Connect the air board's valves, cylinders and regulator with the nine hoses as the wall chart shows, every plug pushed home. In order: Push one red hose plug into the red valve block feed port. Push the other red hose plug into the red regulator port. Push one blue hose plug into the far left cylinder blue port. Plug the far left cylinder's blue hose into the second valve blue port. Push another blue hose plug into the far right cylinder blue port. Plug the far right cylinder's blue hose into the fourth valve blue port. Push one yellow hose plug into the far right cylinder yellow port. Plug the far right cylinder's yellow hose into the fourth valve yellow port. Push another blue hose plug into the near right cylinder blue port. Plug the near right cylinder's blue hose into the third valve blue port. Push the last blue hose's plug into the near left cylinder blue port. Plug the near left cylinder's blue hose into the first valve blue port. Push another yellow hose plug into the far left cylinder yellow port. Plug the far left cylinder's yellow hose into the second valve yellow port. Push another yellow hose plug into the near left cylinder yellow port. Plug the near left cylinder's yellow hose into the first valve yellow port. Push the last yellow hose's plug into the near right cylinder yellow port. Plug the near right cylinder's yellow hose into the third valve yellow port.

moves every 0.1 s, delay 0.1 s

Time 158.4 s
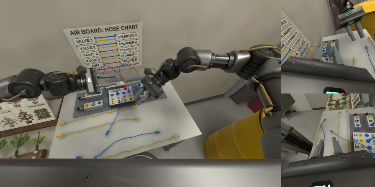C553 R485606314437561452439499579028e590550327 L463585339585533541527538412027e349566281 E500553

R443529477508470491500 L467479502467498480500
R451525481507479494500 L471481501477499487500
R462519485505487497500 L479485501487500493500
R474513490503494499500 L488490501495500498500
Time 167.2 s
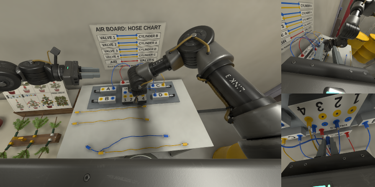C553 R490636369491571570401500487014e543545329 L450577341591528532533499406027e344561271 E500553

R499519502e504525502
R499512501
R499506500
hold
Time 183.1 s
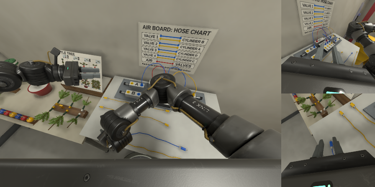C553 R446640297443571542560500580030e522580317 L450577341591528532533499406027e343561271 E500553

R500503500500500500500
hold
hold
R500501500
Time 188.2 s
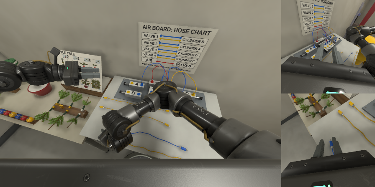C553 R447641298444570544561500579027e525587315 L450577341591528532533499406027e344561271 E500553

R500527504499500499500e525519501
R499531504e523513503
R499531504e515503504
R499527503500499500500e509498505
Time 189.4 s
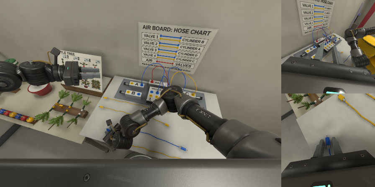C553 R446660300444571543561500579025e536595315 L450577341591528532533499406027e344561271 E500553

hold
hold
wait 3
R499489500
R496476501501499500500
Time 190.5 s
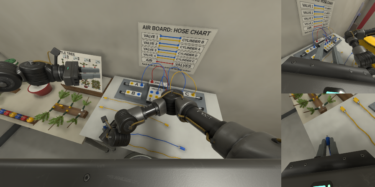C553 R442644301443571542553492585013e531596313 L450577341591528532533499406027e343561271 E500553

R495478522527468479500
R516482523528466478500
R533484523528468478500e513451523
R539485523529469476500
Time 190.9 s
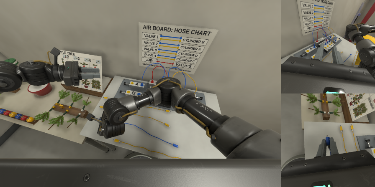C553 R443636310445571544507452587013e531577321 L450577341591527532533499406027e344561271 E500553

R542485524530472473500e501445513
R542484526530474471500e491431507
R543484526529476469500e481421499
R545484527527478466500e476421490
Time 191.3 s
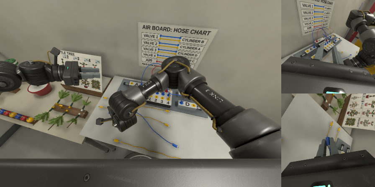C553 R458629319452571552457429556013e529552325 L450576341591528532533499406027e344561271 E500553

R546484528525478464500e480434487
R546485529523478463500e489453489
R546487531520478461500
R545489534517479460500
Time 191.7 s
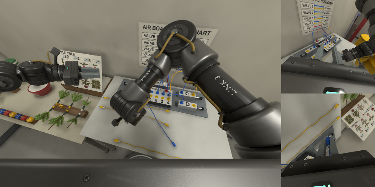C553 R476624330469571564415449514013e525532322 L450577341591528532533499406027e344561271 E500553

R544494542512485462500
R542500552509491466500
R530515556504500478500
R515529555502507489500
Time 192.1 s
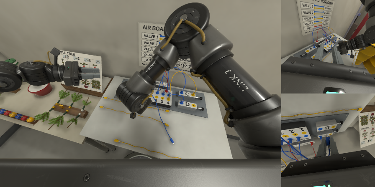C553 R492622347491571570400495493013e532530324 L450577341591528532533499406027e344561271 E500553

R505537543
R500536529e511540509
R499529515500501501500e514539509
R499523508
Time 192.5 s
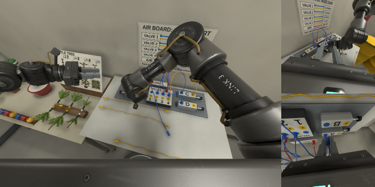C553 R495635362500570571400501499013e536544327 L450577341591528532533499406027e344561271 E500553

R500515504
R499509501
R499504500
hold
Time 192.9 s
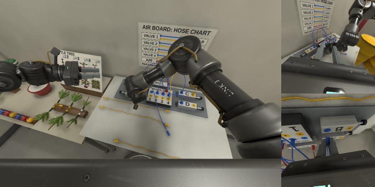C553 R495641364500571571400500500013e537549328 L450577341591528532533499406027e344561271 E500553

hold
hold
R500501499
R498503499e501507501
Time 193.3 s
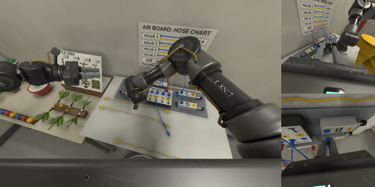C553 R495641364500571571400500500013e537549328 L450577341591528532533499406027e344561271 E500553

R498505499e504512501
R499506500e505513501
R500506500e504511501
R500506499
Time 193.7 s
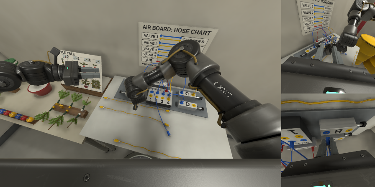C553 R494643364500571571400500500013e538553328 L450577341591528532533499406027e344561271 E500553

R500505499
R500506500
R500506500
R500506500
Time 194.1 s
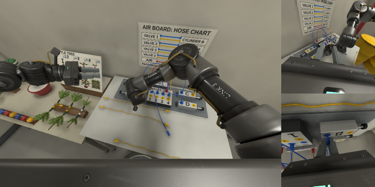C553 R494645364500570571400500501013e538555328 L450577341591528532533499406027e344561271 E500553

R500507500500499500500
R500508500e503508500
R500510500e505512500
R500511500e507515500
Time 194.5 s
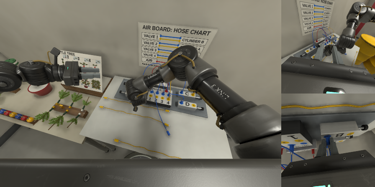C553 R494646364500569572400500500013e539558329 L450577341591528532533499406027e344561272 E500553

R500512500e507515500
R500501501500500500500e500499501
R500501500499500500500
hold
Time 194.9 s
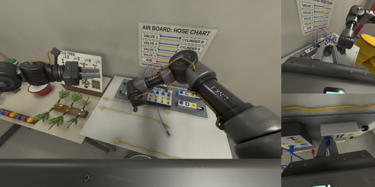C553 R494647364500569573400500500013e539559328 L450577341591528532533499406027e343561272 E500553

hold
hold
hold
R500500500499500500500
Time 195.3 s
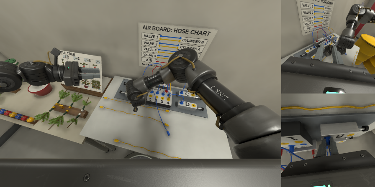C553 R494647364500569572400500500013e539559328 L450577341591528532533499406027e344561271 E500553

R500498500
hold
hold
hold
R500499499500500500500
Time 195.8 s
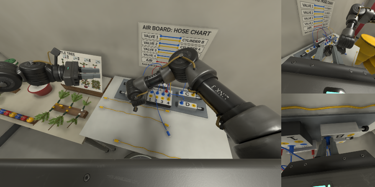C553 R494647364500571571400501500013e539558328 L450577341591528532533499406027e344561271 E500553

hold
hold
hold
R500499499500500500514
R500499499500500500512
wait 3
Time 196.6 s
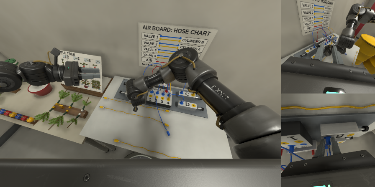C553 R494647363500571571400501500025e539558328 L450577341591528532533499406027e344561271 E500553

R500493495
R500482487
R499468476501498501500e487469498
R499458466502496501500e472448492
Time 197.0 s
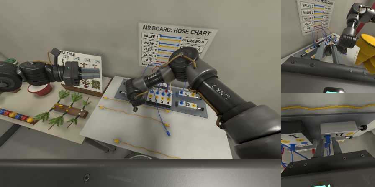C553 R494643360500571571400500500025e538553328 L450577341591528532533499406027e344561271 E500553

R499449459505490501500e466431485
R499443455508483503500e462425476
R509446461507486514500e480435479
R520451472503495528503e495445483
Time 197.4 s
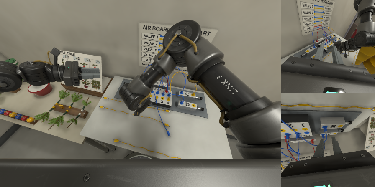C553 R493623345485565575401497483025e526527321 L450577341591527532533499406027e344561271 E500553

R528460485495505539500e522461495 L510504497
R528469492490511543500e548477510 L520510494500501501500
R522479496487511536500e585500523 L525513491500503501500
R516486498488509528500e617529529 L525513491499505502500
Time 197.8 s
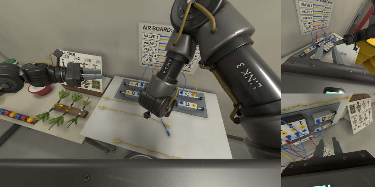C553 R502608339461555574414449492028e542517323 L454579339591528531532499405027e345563274 E500553

R512490499490506522500e635559523 L524513491499507502500
R512490499491505520500e635585506 L524513491499507502500
R514489499491505520500e623600485 L526514489500508503500
R515488499489505522500 L531517484500514505500
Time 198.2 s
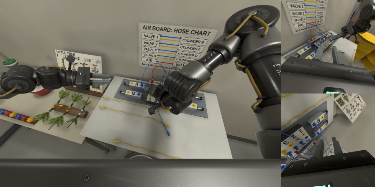C553 R507604338451552570433426508028e590543326 L463584335593530523524499403027e349567281 E500553

R517487499487506524500 L537520480499519506500
R519485500485506526500 L541524479499523508500
R521482500480506531500 L549529475500529510500
R524480501475506535500 L556534470502535511500
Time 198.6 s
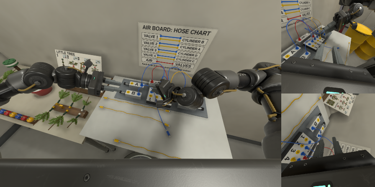C553 R514599338441547566461412528028e621570308 L477593328592539498498500400027e362571298 E500553

R527479501470506537500 L561537467503538512500e577496569
R528479501467506537500 L562538468505539513500
R527480500465505535500 L559537469507538512500
R527480500464504533500 L558537470508538511500
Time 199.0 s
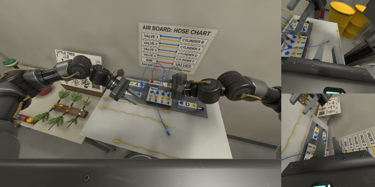C553 R524592339426540554506423564028e639571287 L500607315573553458450500413027e395569323 E500553

R527479500462503531500 L558537471509538510500
R529479501461503528500 L558537472510536509500
R531479501463502523500 L557537473509530506500
R532480501469502518500 L553536476507522504500
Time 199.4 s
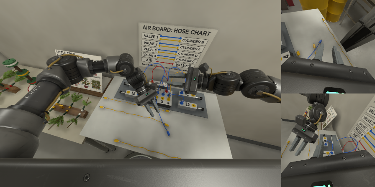C553 R535584339414531540532472590028e647566274 L523622304539566436415500448027e440562331 E500553

R527482501479501511500 L543535480505513502500
R519486501489500506500 L530532485503506501500
R511491502496500502500 L517527490
R506495502 L509522494
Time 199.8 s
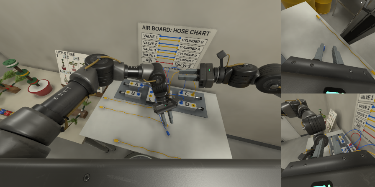C553 R545578339410527534535500594028e650562269 L538635297526571434407500463027e462565326 E500553

L504515497
R501499500500500500500 L502509498
hold
hold
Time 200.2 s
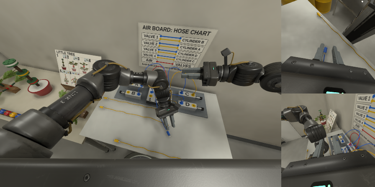C553 R546577340410528534535501593028e650562268 L540640296526571434407500463027e464568325 E500553

L499500500
hold
hold
hold
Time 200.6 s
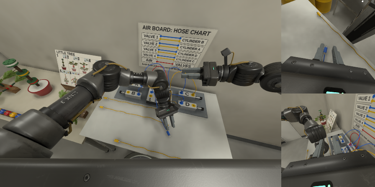C553 R546577340410528534535501594028e650562268 L540640296526571434407500463027e463568325 E500553

L501508499
L501517498500501500500
L501527497500502500500
L502531498500502500500
L502531497500502500500
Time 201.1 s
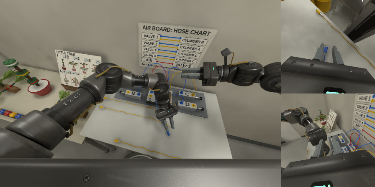C553 R546577340410528534535501593028e650562268 L540648295525571434407500464027e467572323 E500553

L501528498
L500522498
L500517499
L501510499
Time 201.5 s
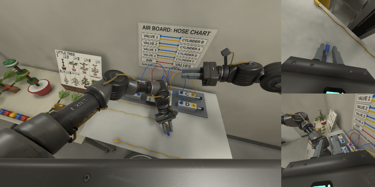C553 R546577340410528534535501594028e650562268 L540658294524571433406500466027e471577319 E500553

L500506500
L500503500
L500501500500500500472
L500500500
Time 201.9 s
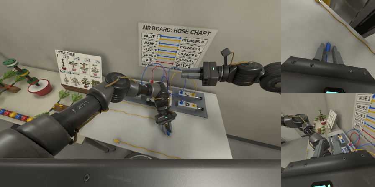C553 R546577340410527534535501594028e650562268 L541660294524571433406500466027e471578319 E500553

hold
hold
hold
hold
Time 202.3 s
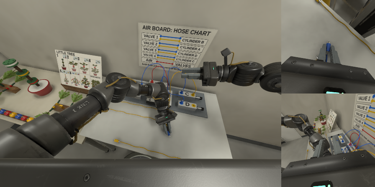C553 R546577340410527534535501594028e650562268 L541660294524571433406500466013e472578319 E500553

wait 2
L499488500
L499475501500501499500
L496459506502506494500
L492451510504512488500e482462518
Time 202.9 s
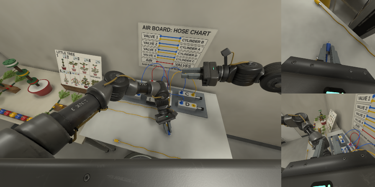C553 R546577340410527534535501594028e650562268 L540654294524571433406501467013e468574322 E500553

L488450516507521480500
L485456519510529473500
L484463521512534468500
L484468523513533466500
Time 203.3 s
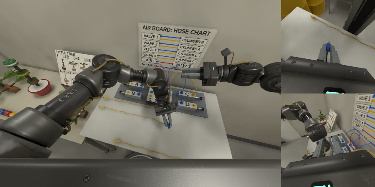C553 R546577340410527534535501594028e650562268 L536636301524571434405530497013e461557328 E500553

L483471526515528465500
L482471530518520464500
R499500500 L481471534523508465500
L482472537528498467500
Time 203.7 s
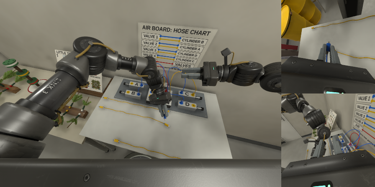C553 R546577340410527534535501594028e650562268 L529625311536571440434565538013e443547332 E500553

L482473540532491472500
L482475543536488477500
L482478547540487485500
L483482550542487493500e467478492
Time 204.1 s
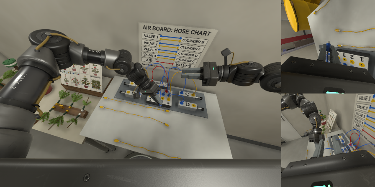C553 R546577340410528534535501594028e651562268 L523615327566571478452563561013e416542331 E500553

Re500496501 L485490554543487502500
L487500557541484510500
L493516556533475516500
L499530553524465518500
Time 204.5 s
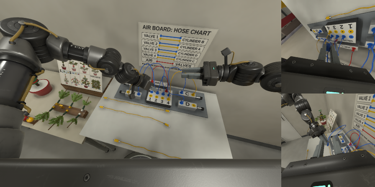C553 R546577340410528534535501594028e651561268 L517612348563571531438522575013e420534331 E500553

L504541545513460513500
L505547538507461508500
L504548526503473503500
L502544516501486501500
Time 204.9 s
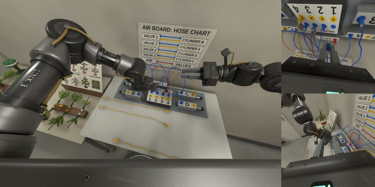C553 R546577340410527534535501593028e650561268 L518627365528571565408501539013e449544331 E500553

L500535509e514525498
L500526504e507517498
L501517502
L502511500
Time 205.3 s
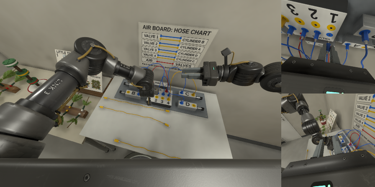C553 R546577340410528534535501593028e651561268 L519640368523571567405500532013e453552330 E500553

hold
hold
hold
hold
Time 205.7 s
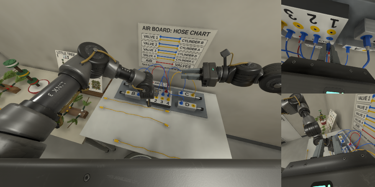C553 R546578340410528534535501594028e650561268 L519643368523571567405500532013e453554330 E500553

hold
L500501500
L500503501
L499505501
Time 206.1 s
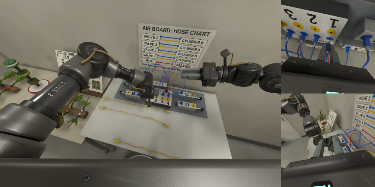C553 R546578340410527534535501594028e650561268 L519643368523571567405500532013e453554330 E500553

L500505501
L500505500
L500505500e498508500
L500505499e494512501
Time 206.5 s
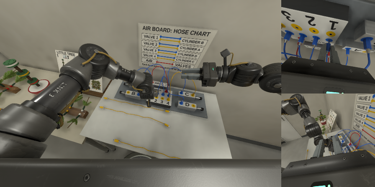C553 R546578340410528534535501594028e650561268 L519645369523571567405500532013e453556330 E500553

L499506500e494513500
L499507500e495511500
L499508500e499508499
L499509500
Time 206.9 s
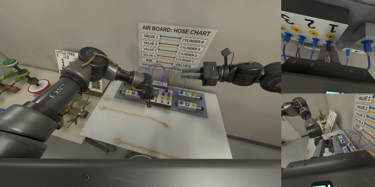C553 R546577340410528534535501594028e651561268 L519646369523570567405500532013e451559330 E500553

L499511500
L499512500
L499511500
L500501501499500500500
